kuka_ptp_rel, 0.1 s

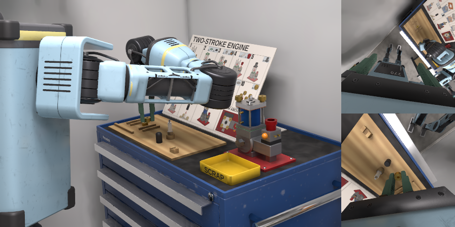R joints 82 50 -68 120 -97 102 37, 391 -222 82, 2 0 -100, -50 87 -1, 18. L joints 163 -2 -117 58 -25 105 -126, 361 -10 478, 0 0 -100, 0 -100 0, 110. Torso joints 507. Base. Camera -997 -889 558, 88 37 -29, 37 -93 -6

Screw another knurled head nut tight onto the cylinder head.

R: PTP_REL {A1 0.56, A2 2.58, A3 0.99, A4 0.37, A5 1.63, A6 0.43, A7 -8.51}
R: GRIP(8.9)
L: PTP_REL {A1 0.02, A2 0.05, A3 0.00, A4 0.06, A5 0.00, A6 -0.02, A7 0.00}
